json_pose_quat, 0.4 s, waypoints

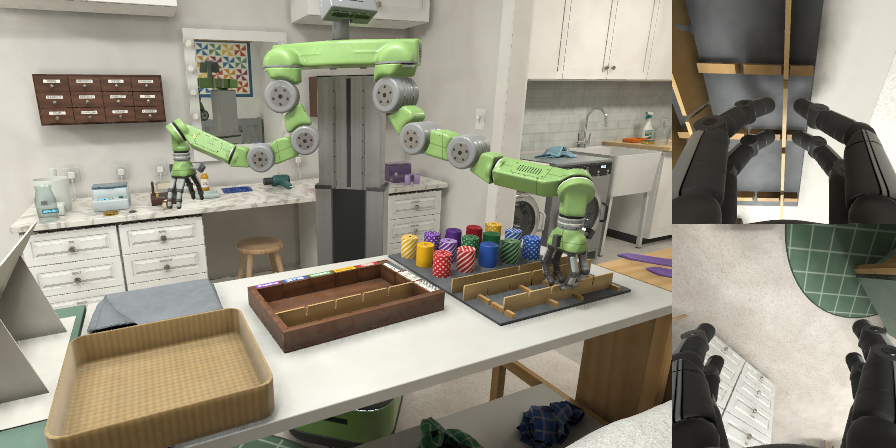R 180 -558 173, 0 0 -100, 100 2 0, 126, tips 18 -74 147, 18 74 147, -18 74 147, -18 -74 147. L 366 696 61, 0 0 -100, 77 64 0, 17, tips 18 16 146, 18 -17 146, -18 -17 146, -18 17 146. Base. Camera 1583 441 535, -92 -28 -27, -28 96 -1
{"right": {"position": [0.180, -0.558, 0.173], "rotation": [0.000, 0.702, 0.713, -0.001], "gripper": 0.126, "thumb": [0.018, -0.074, 0.147], "index": [0.018, 0.074, 0.147], "middle": [-0.018, 0.074, 0.147], "ring": [-0.018, -0.074, 0.147]}, "left": {"position": [0.366, 0.696, 0.061], "rotation": [0.000, -0.422, -0.906, 0.002], "gripper": 0.017, "thumb": [0.018, 0.016, 0.146], "index": [0.018, -0.017, 0.146], "middle": [-0.018, -0.017, 0.146], "ring": [-0.018, 0.017, 0.146]}, "base": [0.000, 0.000, 0.000]}

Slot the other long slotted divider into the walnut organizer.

{"left": {"position": [0.366, 0.696, 0.049], "rotation": [0.002, -0.422, -0.906, 0.001], "index": [0.018, -0.016, 0.146], "ring": [-0.018, 0.016, 0.146]}}
